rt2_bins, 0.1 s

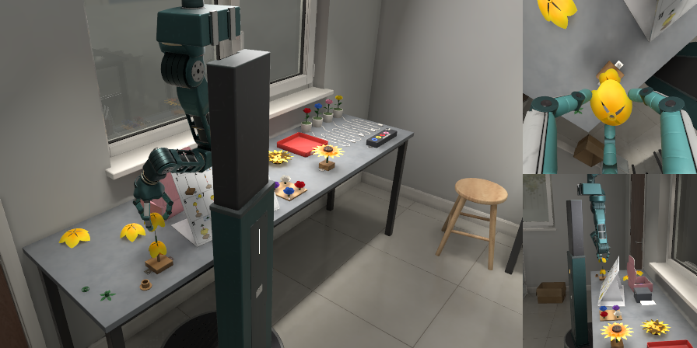R 154 129 195, 0 0 -100, -100 4 0, 63, tips 0 -39 152, 34 20 152, -35 20 152. Base. Camera -724 1050 996, 41 -79 -46, -89 -46 0

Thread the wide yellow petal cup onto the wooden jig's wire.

0 128 127 120 128 128 128 172 128 128 128 128 128 128 128 128 128 128 128 128
